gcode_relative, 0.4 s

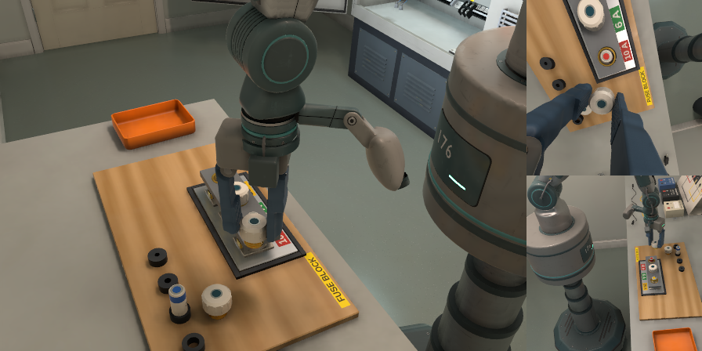R 468 87 115, 0 0 -100, -93 37 0, 36. Camera 569 567 566, -15 -79 -60, -98 19 0

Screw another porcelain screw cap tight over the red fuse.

G91 G1 X-0.9 Y-31.7 Z5.7 A0.0 B0.1 C27.0 S26.1
